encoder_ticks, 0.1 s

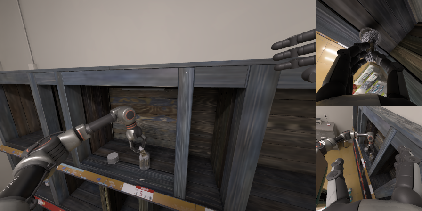R joints 94 33 -14 123 107 -85 104, 393 -104 594, 27 92 -29, 94 -18 29, 126, tips 0 -75 145, 23 74 147, 0 74 147, -23 74 147. L joints 86 57 -69 82 -91 91 -24, 623 361 164, 22 -17 -96, 63 -73 27, 13, tips 0 17 146, 23 -8 146, 0 -13 147, -23 -10 148. Torso joints 900. Base. Head 23 13. Camera 136 36 563, 90 37 -23, 38 -92 0
3122,2420,1884,3444,3261,1082,3228,126,0,-75,145,23,74,147,0,74,147,-23,74,147,3024,2697,1260,2980,1011,3088,1770,13,0,17,146,23,-8,146,0,-13,147,-23,-10,148,900,0,0,2048,2305,2198

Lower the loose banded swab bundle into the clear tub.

3122,2420,1884,3444,3261,1082,3228,126,0,-75,145,23,74,147,0,74,147,-23,74,147,3020,2698,1260,2981,1012,3085,1770,0,0,15,145,23,-8,146,0,-10,146,-23,-8,147,900,0,0,2048,2305,2198
